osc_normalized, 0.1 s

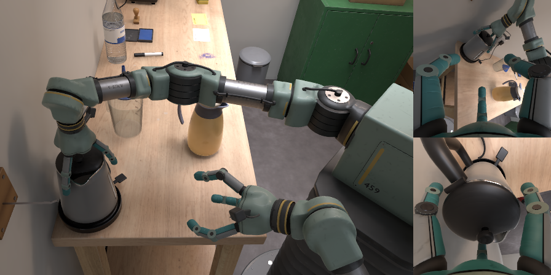R 491 -643 191, 0 -2 -100, 2 100 -2, 142, tips 0 -82 147, 71 41 147, -71 41 147. L 425 -286 341, 23 -89 -39, -15 -42 89, 90, tips 0 53 147, 46 -26 147, -46 -27 147. Camera 755 -64 927, -57 -41 -72, -66 74 10

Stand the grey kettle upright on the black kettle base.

[-0.004, 0.007, 0.066, 0.000, 0.000, 0.000, -1.00, 0.000, 0.000, 0.000, 0.000, 0.000, 0.000, 0.000, 0.000, 0.000, 0.000, 0.000, 0.000, 0.000, 0.000, 0.000, -0.27, 0.000, 0.000, 0.000, 0.000, 0.000, 0.000, 0.000, 0.000, 0.000]
